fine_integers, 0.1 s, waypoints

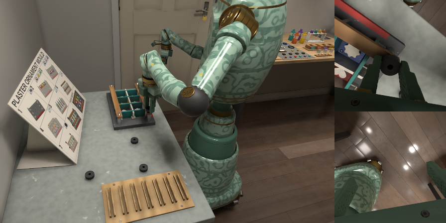R 356 -384 -9, 0 0 -100, 0 -100 0, 110. L 338 249 85, 0 0 -100, -73 68 0, 28. Base. Camera 201 1098 679, 6 -82 -58, -99 -13 8
35556,-38382,-938,-31412,-1,12,11000,33831,24898,8534,12576,-28730,26,2814,0,0,0

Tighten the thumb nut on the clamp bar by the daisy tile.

35558,-38402,-947,-31411,-2,5,11000,33755,24913,8504,2920,-31223,4,24,4,32,-2
